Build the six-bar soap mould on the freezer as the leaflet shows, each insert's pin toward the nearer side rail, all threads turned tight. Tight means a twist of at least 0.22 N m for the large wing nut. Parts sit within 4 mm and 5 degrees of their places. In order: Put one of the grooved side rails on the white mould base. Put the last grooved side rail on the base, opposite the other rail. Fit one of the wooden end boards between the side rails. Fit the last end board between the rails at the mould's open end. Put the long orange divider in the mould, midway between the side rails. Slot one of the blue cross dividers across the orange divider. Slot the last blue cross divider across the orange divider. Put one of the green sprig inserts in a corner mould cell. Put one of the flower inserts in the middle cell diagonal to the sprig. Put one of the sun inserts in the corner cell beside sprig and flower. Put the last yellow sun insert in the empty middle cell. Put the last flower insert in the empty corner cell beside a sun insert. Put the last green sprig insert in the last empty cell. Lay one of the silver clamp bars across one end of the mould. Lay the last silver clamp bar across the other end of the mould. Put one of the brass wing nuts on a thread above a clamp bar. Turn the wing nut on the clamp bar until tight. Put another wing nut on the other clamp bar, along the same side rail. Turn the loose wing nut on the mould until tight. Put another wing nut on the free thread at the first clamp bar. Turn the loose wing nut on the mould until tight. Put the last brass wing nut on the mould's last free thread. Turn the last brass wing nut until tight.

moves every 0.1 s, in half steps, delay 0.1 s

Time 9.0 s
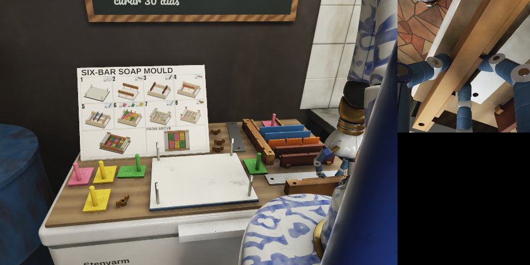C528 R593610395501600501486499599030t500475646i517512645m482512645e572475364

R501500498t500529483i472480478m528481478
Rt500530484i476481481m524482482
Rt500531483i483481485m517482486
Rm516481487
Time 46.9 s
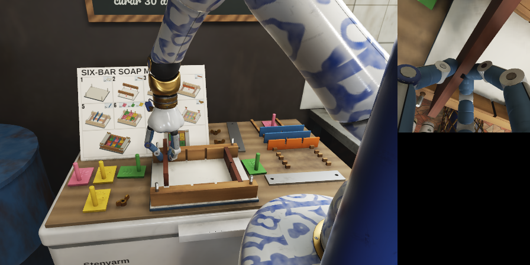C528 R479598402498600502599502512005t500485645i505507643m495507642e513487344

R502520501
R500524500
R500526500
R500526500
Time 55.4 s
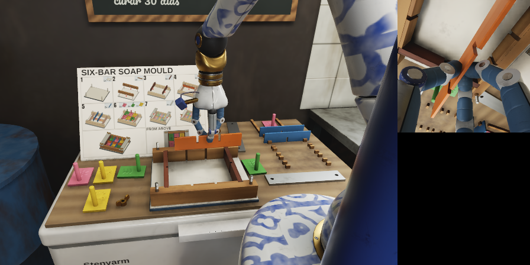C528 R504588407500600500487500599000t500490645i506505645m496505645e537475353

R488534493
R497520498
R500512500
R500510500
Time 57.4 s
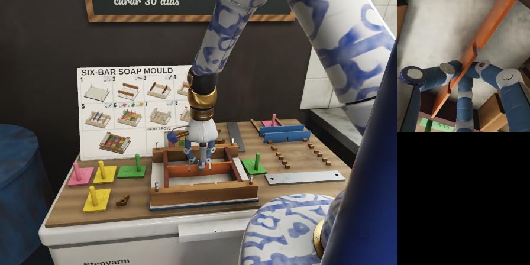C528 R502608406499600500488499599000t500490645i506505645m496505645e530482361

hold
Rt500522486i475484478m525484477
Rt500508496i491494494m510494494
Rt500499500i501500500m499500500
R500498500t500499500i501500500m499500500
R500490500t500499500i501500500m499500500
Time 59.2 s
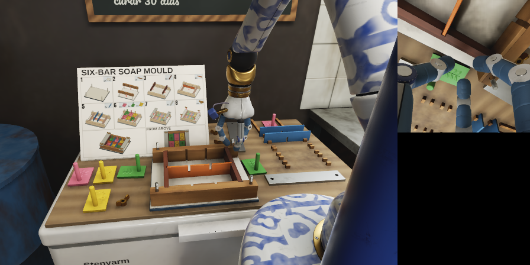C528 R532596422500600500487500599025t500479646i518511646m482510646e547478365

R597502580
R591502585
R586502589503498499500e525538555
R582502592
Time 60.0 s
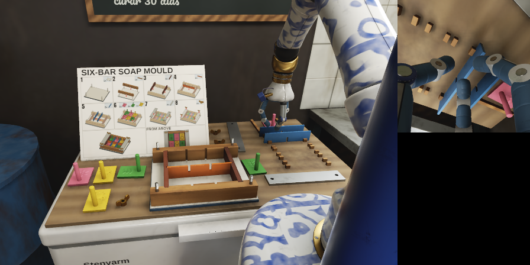C528 R568598458500600500486500599025t500479646i518511646m482510646e561496388

R514520520
R503516507
hold
hold
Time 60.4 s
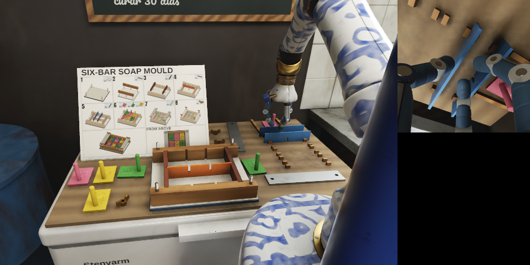C528 R571601462500600500486500599025t500479646i518511646m482510646e562499391

hold
hold
R501508498
R501518498
R500530500
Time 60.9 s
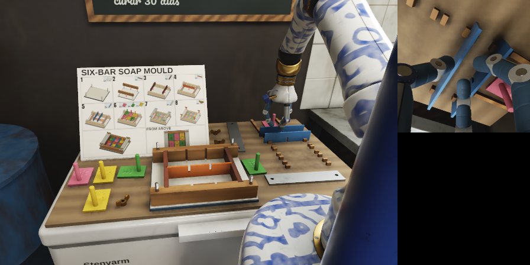C528 R571603462500600501486499599025t500479646i518511646m482510646e562500391

R499538502t500503500i498499500m502499500
R500532500t500505500i496498500m504498500
R500522500501500498500i496498500m504498500
R498512499t500505500i496497500m504498500
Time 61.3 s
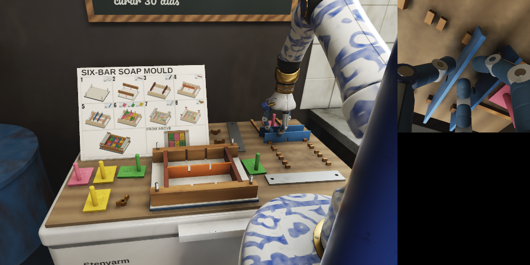C528 R571609462500600501486499599020t500483647i516509646m484509647e562503393

Rt500505500i496497500m504497500
Rt500505500i496497500m504497500
Rt500505500i496498500m504497500
Rt500499500i495497500m501500500
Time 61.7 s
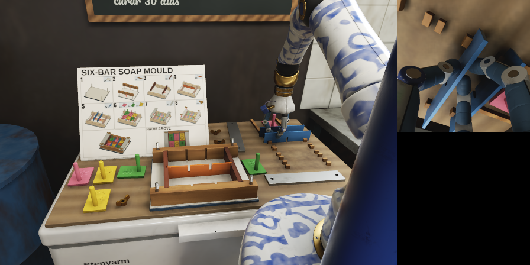C528 R571610462501600501486499599010t500488647i512507647m488507647e562503393

Rt500499499i495497499
Ri494496499
Rt500501499i496497499m501499499
R500498500t500513494i486491491m515491491
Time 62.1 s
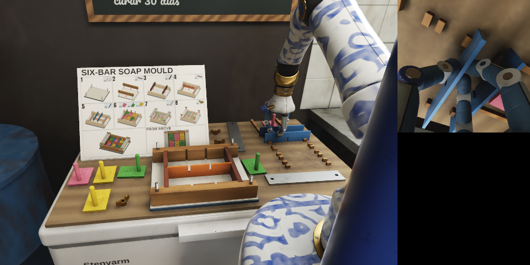C528 R571610462501600501486499599008t500486647i508505647m489507647e562503393

R500492500t500524486i475484478m528484479
R500482500t500531478i468480466m533481468
R501474498t500529480m531481470
R501470498i468480467
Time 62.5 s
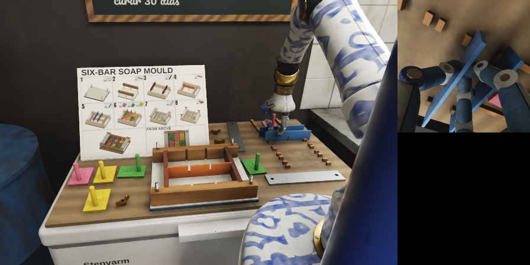C528 R571608462501600501486499599000t500489645i504504645m494504644e562501392

R499468497500502500500
R495462497500506500500
R482452487500512500500
R470444477500522500500
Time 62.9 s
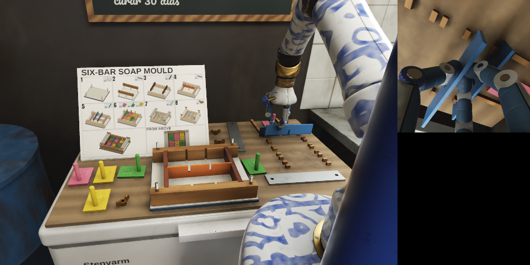C528 R570601461501600501490499599000t500489645i504504645m494504644e561497389

R448450462499536502500
R428464449497550501500
R413478438497562501500
R404486430500568500500
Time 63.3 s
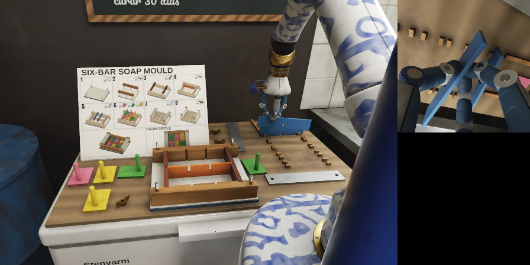C528 R558591452500600501519499598000t500489645i504504645m494504644e552488379

R402488427500572500500
R399488427497572501500
R399490427497572501500
R401490428499572502500
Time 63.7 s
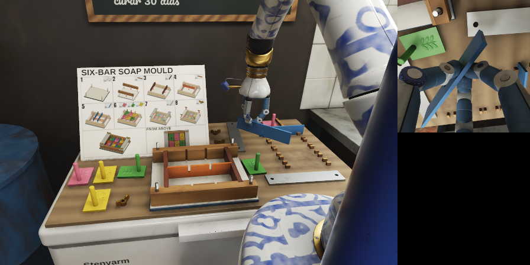C528 R537589437500600501566499575000t500489645i504504645m494504644e540481366

R403490428499570502500e452486441
R410492432497566501500
R422502444497558501500
R436512455499548502500
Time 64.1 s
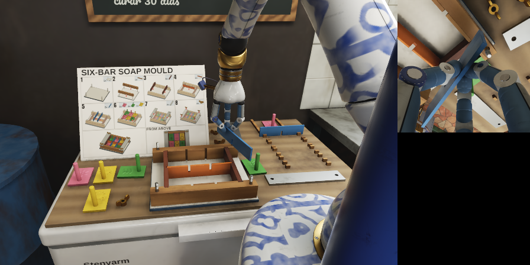C528 R519587424500600501592500539000t500489645i504504645m494504644e533479357

R458524470499532502500
R474532482500518500500
R489528491500508500500
R498518496
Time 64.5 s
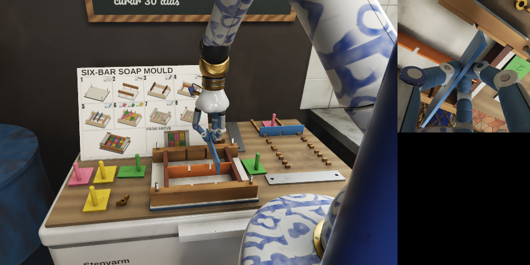C528 R508593417500600501599500514000t500489645i504504645m494504644e526481353

R500512500
R500510500
R500506500
hold
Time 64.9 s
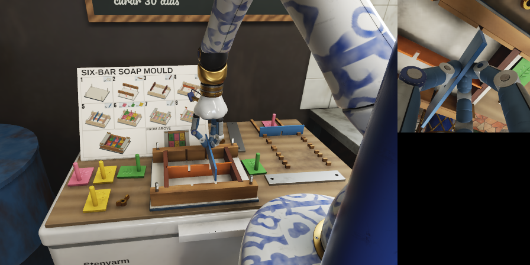C528 R508595416499600501599500514000t500489645i504504645m494504644e526482354

hold
hold
R501502503496500500500
R501506505494500499500
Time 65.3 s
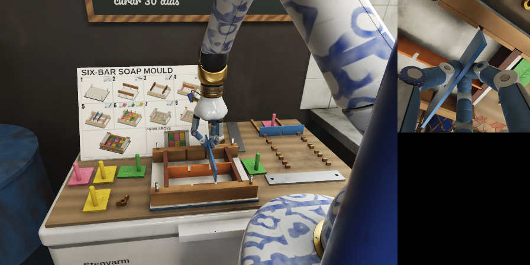C528 R508595417499600500599500514000t500489645i504504645m494504644e525482355

R502508504
R502506501498500499500
R500508500
R500512500
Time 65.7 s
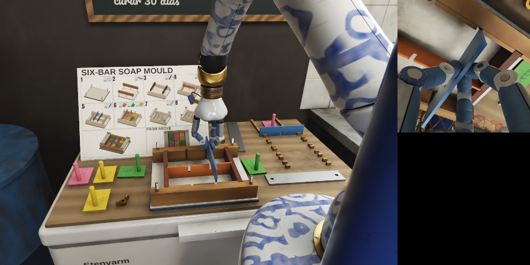C528 R509597417500600498599500514000t500489645i504504645m494504644e524484357

R500516500
R500520500
R500524500
R502528501
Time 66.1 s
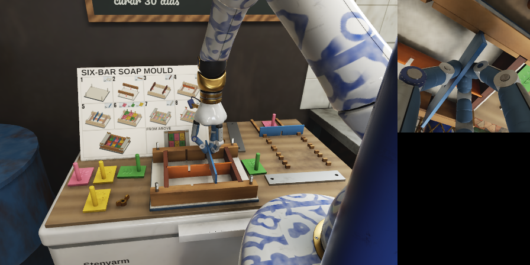C528 R509602417500600498599500514000t500489645i504504645m494504644e523485358

R500528500
R500524500
R501518498
R501512498
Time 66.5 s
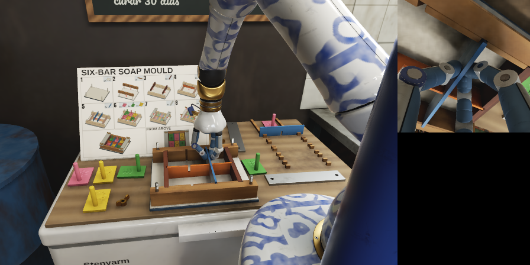C528 R509607417501600498599500514000t500489645i504504645m494504644e522488361

R500506500
hold
hold
R500500500t500515491i482489486m517489487
Rt500499500i499500500m501500500
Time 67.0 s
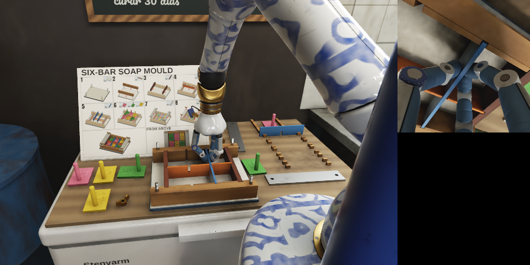C528 R509608417500600498599500514000t500489645i504504645m494504644e522488361

Ri501500500m499500500
R500498500t500499500i501500500m499501500
R500490500t500499499i501500499m499501499
R500478500t500498499i502501499m498501499
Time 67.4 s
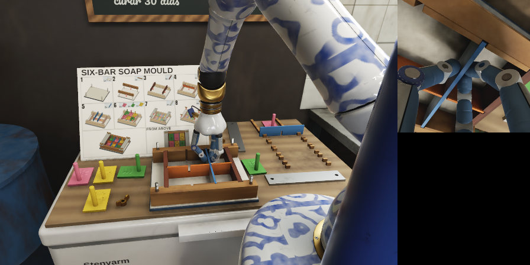C528 R509607417500600498599500514005t500486646i506506646m492506645e522488361

R500468500t500497499i503501499m497501499
R502460501t500498500m498501500
R508452507500496500500t500494501i509505501m493503502
R517448515500488500500t500496501i509504501m493503502
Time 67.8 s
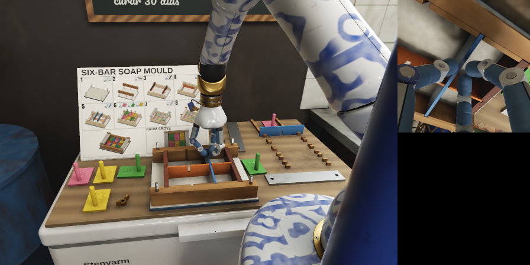C528 R509600417500600498599500514011t500484645i509507645m490507644e524484358

R536460533500474500500t500497501m494503502
R555478552500460500500m496502501
R573492569502446501500
R585498579502436501500
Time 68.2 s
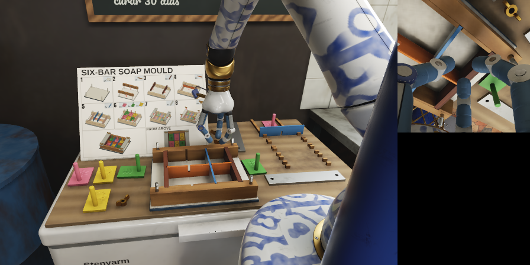C528 R518593426501600499593500536024t500479646i517510646m483510646e531483363

R593500586502434501500
R593500589502432501500
R593498586502432501500i501500500
R593498586502432501500
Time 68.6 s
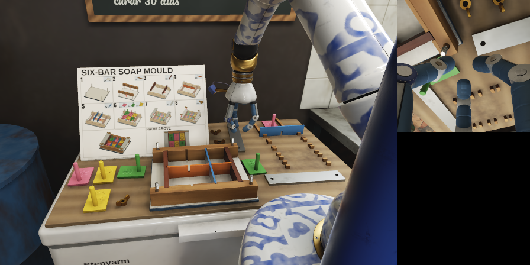C528 R537593444501600499565500576025t500479647i518510646m482511646e542488377

R593500586502432501500
R591500585502432501500
R589500582503434499500
R583502576504438500500
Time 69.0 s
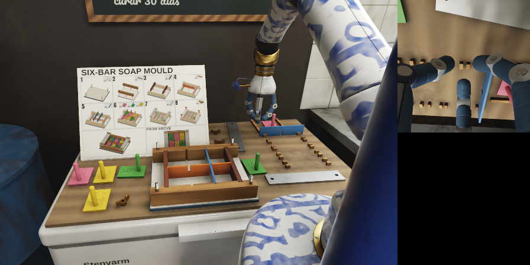C528 R557593462501600499520501598026t500479647i518510646m482511646e556498389

R564518560503452499500
R546536544503466499500
R522540525502482501500
R509534508502492501500
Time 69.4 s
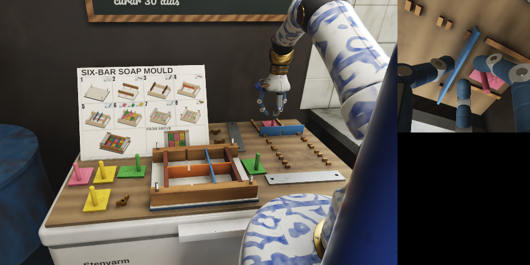C528 R569598473501600500488500599026t500479647i518510646m482511646e563510397

R502520501
hold
hold
hold
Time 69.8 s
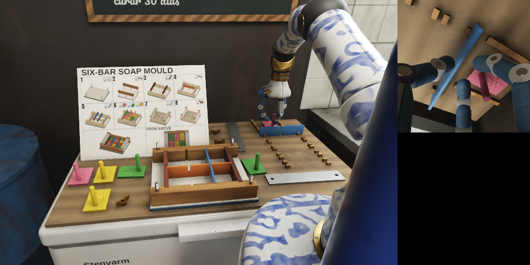C528 R570602474500600500487500599026t500479647i518510646m482511646e564511397

R500506500
R500516500
R500530500
R500538500t500503500i498499500m502499500
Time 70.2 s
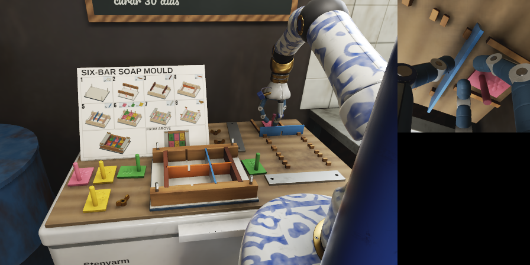C528 R570605474500600501487499599026t500479647i518510646m482511646e564512398

R500534500t500505500i496498500m504498500
R500522500t500505500m504498500
R500512500t500505500i496498500m504498500
Rt500505500i496498500m504497500
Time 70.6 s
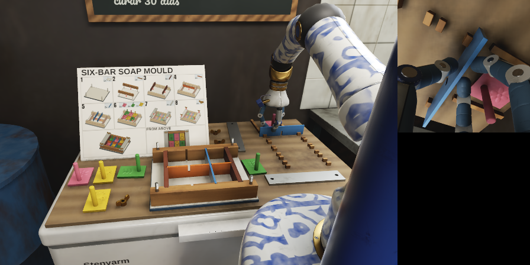C528 R570610474500600501487500599016t500485647i515508646m486508646e564515399

Rt500505500i496498500m504497500
Rt500505500i496498500m504497500
Rt500500499i496497500m501500500
Ri496497500
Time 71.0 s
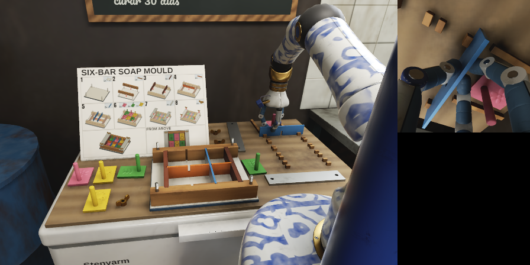C528 R570610474500600501487499599009t500488647i511507647m489507647e564515399

Rt500499499i495496499m499500499
Rt500507497i493496496m507495496
R500498500t500519490i481488485m522487485
R500490500t500528482i471482473m531482474
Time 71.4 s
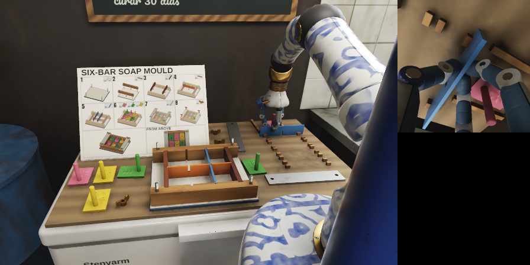C528 R570610474500600501487499599002t500489646i506505645m493505645e564515399

R500482500t500529479i469480468m531481470
R498474499i470480470m530481472
R498470499t500528480m530481471
R499466497500502500500
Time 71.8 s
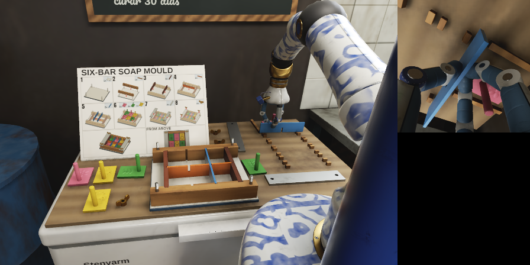C528 R569606474500600501487499599000t500490645i505505645m495505644e564512398

R494462494500504500500
R482452484500512500500
R465444472500520500500
R443452456500532500500
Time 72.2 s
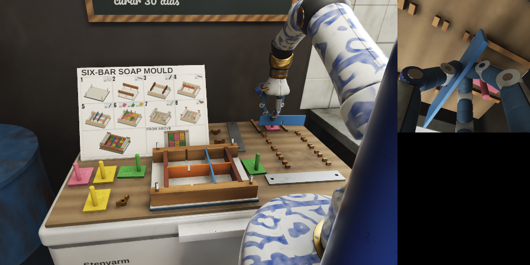C528 R565596471500600501495499600000t500490645i505505645m495505644e561504394

R426466441498544499500e443442451
R410478429497552501500e434446446
R401486424499558502500
R400490421500560500500
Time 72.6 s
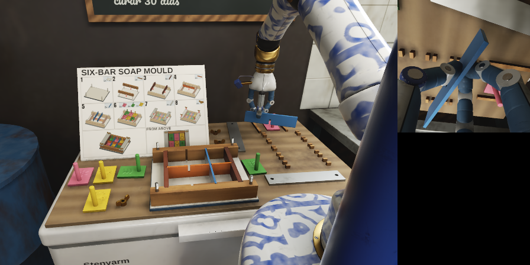C528 R547590457500600501532499595000t500490645i505505645m495505644e548492383

R399492420497560501500
R399492420497560501500
R400490421497560501500
R400490421497560501500
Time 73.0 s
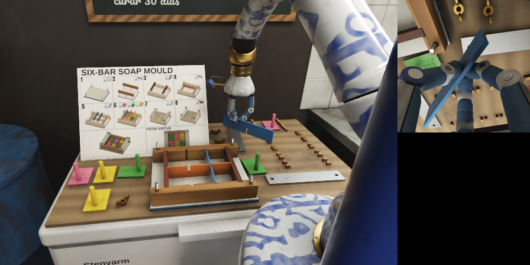C528 R526589440500600501569499572000t500490645i505505645m495505644e537485370

R400492421497560501500
R402492422500560500500
R406494424500556500500
R418500434497550501500
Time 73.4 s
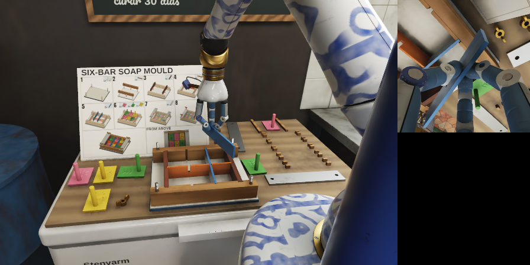C528 R505587424500600502593499537000t500490645i505505645m495505644e527482357

R433512445497542501500
R453526462499530502500
R471532478499518502500
R487526490
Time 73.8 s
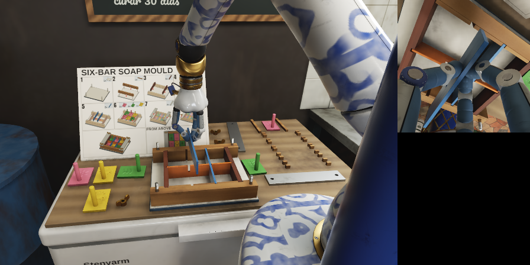C528 R494592415499600501599500514000t500490645i505505645m495505644e521483352

R495520497500502500500
R498514499
R500510500
R502506501
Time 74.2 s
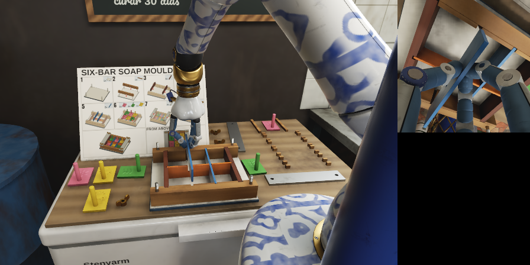C528 R493595415499600501599500513000t500490645i505505645m495505644e520485353

hold
hold
hold
R500504500497502498500
R500510500494502499500
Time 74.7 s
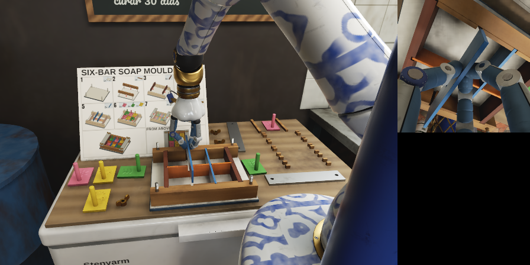C528 R493596415500600500599500512000t500490645i505505645m495505644e520485354

R500514500
R502514501
R500516500
R500520500
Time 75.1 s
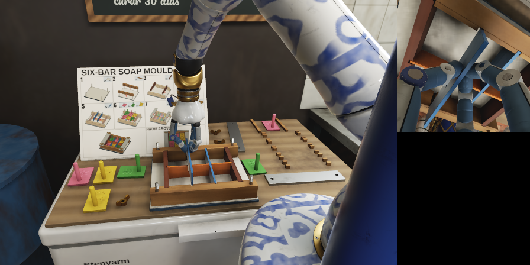C528 R493599415500600498599500512000t500490645i505505645m495505644e518487356

R500524500
R500528500
R500528500
R500526500
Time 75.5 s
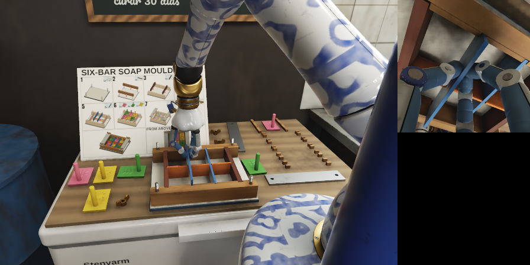C528 R493605415500600498599500512000t500490645i505505645m495505644e517490358

R500518500
R500512500
hold
hold
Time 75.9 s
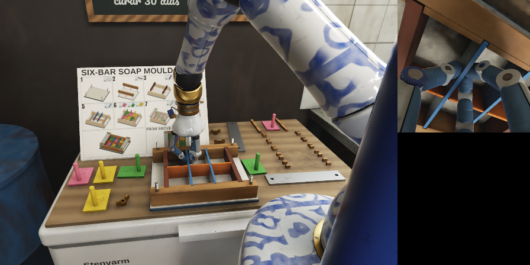C528 R493608415500600499599500512000t500491645i505505645m495505644e516491359

Rt500521487i476484479m523485480
R500498500t500508496i491494494m509494494
Rt500499500i501500500m499500500
R500498500t500499500i501500500m499501500
R501490498t500499500i501501500m499501500
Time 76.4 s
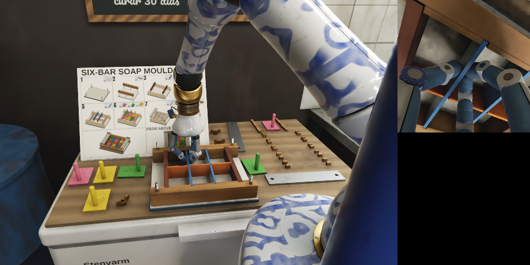C528 R493607415500600499599500512004t500488646i506506645m494506645e516491359

R501478498t500499499i501501499m499501499
R502468501t500497499i503501499m497501499
R499460502t500499499i501500500m499500500
R488456500t500495500i506503501m494502501
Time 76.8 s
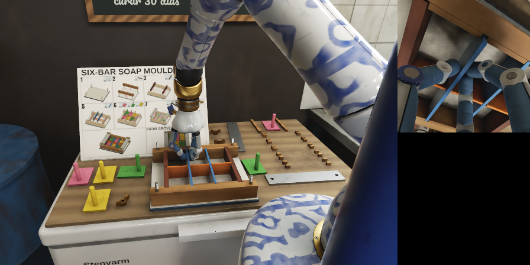C528 R493602415500600499599500512009t500486645i508507645m491507644e518488356

R472454497501502498500t500496501i507503501m493502502
R438464495501504498500t500496501i507502501
R408476494501506498500m496501501e460528485
R389484494501506498500m497501501e449542488
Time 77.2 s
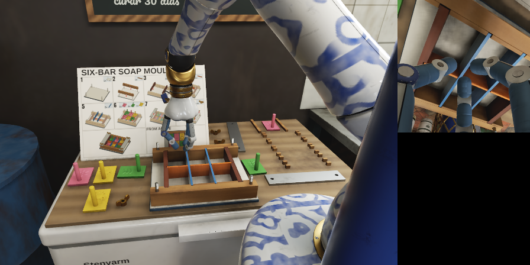C528 R484594414500600499599500510020t500481646i515510646m485509646e514490353

R383486492503506499500
R396490494503506502500i501500501
R420496494502506501500
R451508496t500499500
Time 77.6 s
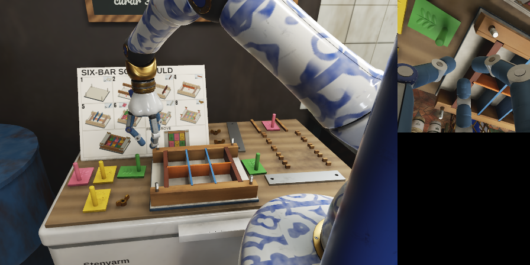C528 R461592413501600501600499506023t500481646i517510647m483510646e505499352

R477520500
R492516502501500503500
hold
hold
